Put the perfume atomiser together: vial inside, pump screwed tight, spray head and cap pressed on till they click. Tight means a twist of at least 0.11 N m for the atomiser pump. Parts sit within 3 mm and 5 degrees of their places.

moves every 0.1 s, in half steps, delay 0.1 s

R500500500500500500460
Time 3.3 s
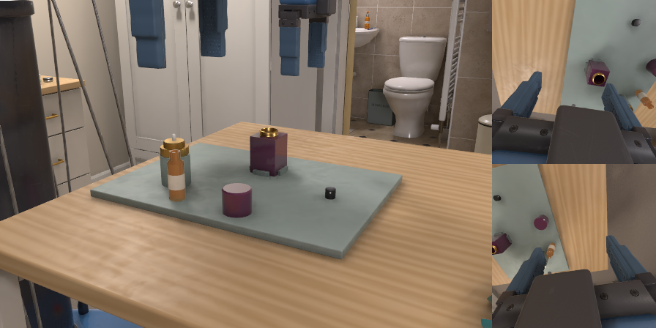C518 R482512381500600500450500414094e415476416 L522525456500600500450500414094e461478507

R498502504500500500460 L503500505500498500500
R497508510500500500460 L510498515500496500500
R495520521 L525498532500490500500
R492530535500500500460 L538500551500482500500
R487542551500500500468 L548500572500476500500
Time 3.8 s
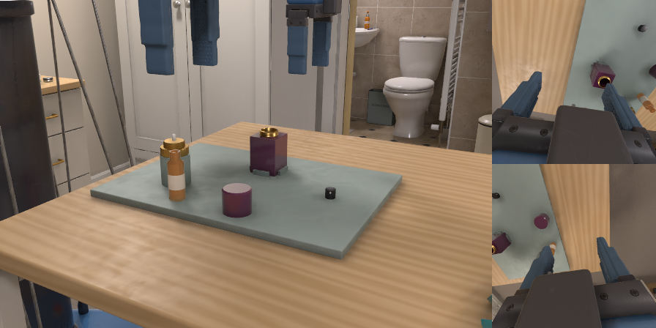C518 R481516385500600500450500414054e412477419 L527525463500600500457500410094e462478509

R485550562 L553500585500472500500
R480556573 L552500595500470500500
R477558579 L547498599502470499500
R478558577 L538498593502472499500
R482558569 L530500581500476500500
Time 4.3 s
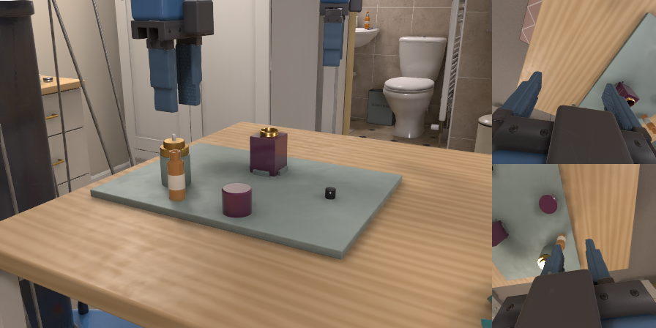C518 R476531405500600500450500414036e400481427 L540525488500600500483500401094e466478515

R485552555 L521500561500482500500
R488544542 L512500538502490499500
R492532527 L505498518502494499500
R496520515
R499510506 L498500501
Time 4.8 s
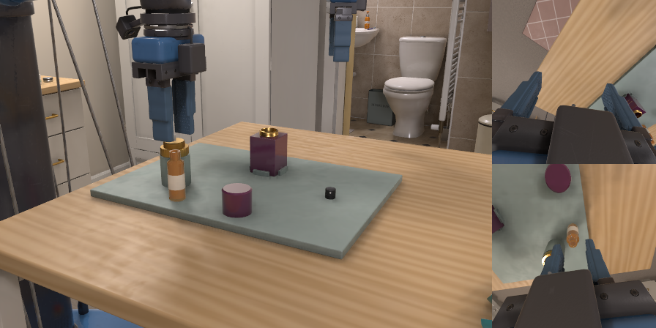C518 R473542415500600500449500414036e395481429 L543525498500600499493499400094e466478517

hold
L500500500
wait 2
R498502501
R498504501
R498510501
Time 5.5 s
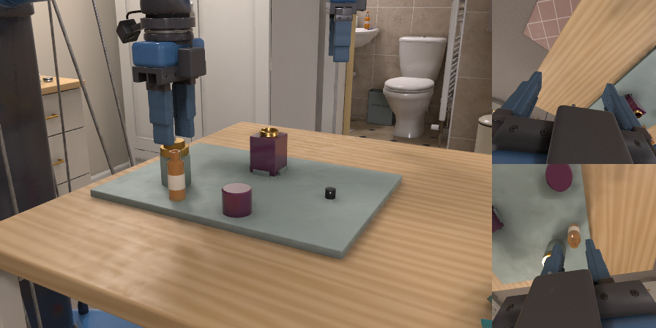C518 R473543416500600500449500414036e394481429 L543525498500600500493500400094e466478517

R500516500
R500518500
R500518500
R500516500
R500510500
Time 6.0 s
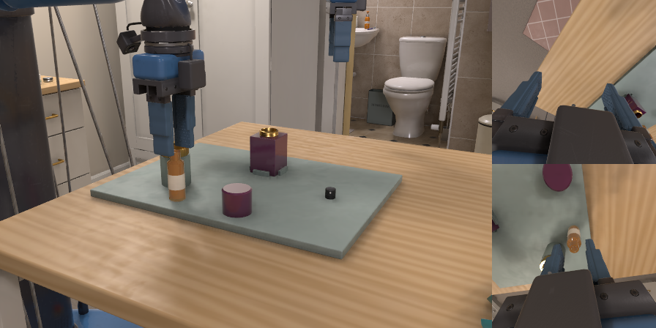C518 R473547416500600500449500414036e395481429 L543525498500600500493500400094e466478517

R500504500
hold
hold
R500500500500500500465
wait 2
R498500501
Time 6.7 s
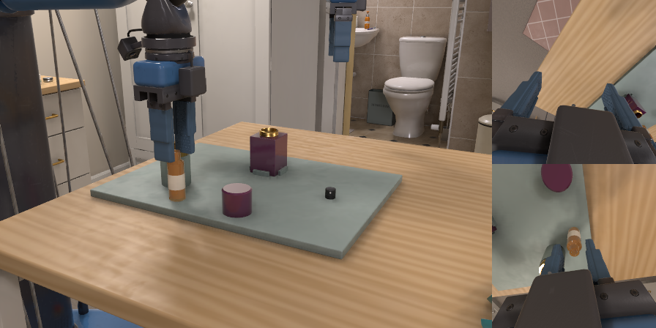C518 R473548416500600500449500414029e395481429 L543525498500600500493500400094e466478517

hold
hold
R500500500
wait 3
R501492502
R502480503
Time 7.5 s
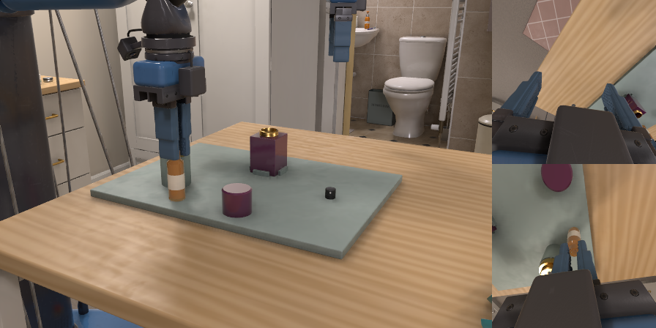C518 R473548416500600500449500414014e395481429 L543525498500600500493500400094e466478517

R511460509
R520444518
R532436529
R544436538
R555450547
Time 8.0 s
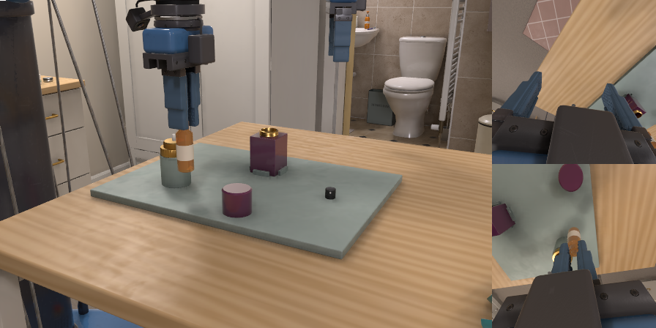C518 R479535421500600500449500414014e401480429 L543525498500600500493500400094e466478517

R561468555
R566484559
R569494559
R565498557
R557500550
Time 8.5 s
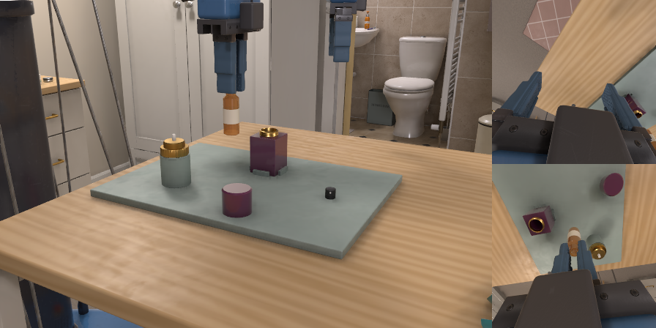C518 R496529436499600500449499414014e419476433 L543525498500600500493500400094e466478517

R547500543
R536498534
R525498522
R515498511
hold
